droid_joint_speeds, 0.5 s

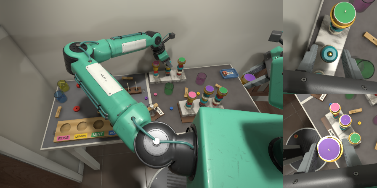R joints 125 46 -98 135 -63 56 5, 370 -54 339, 7 49 -87, 99 -13 0, 46. L joints 100 52 -112 97 110 -49 148, 649 226 137, 19 -46 -87, -92 -38 0, 47. Torso joints 633. Base. Camera -59 250 788, 57 13 -81, 15 -99 -4

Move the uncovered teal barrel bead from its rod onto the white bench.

[0.00, 0.00, 0.00, 0.00, 0.00, 0.00, 0.00, 0.70, 0.00, 0.00, 0.00, -0.01, 0.00, 0.00, 0.00, 0.85, 0.000, 0.000, 0.000, 0.000]
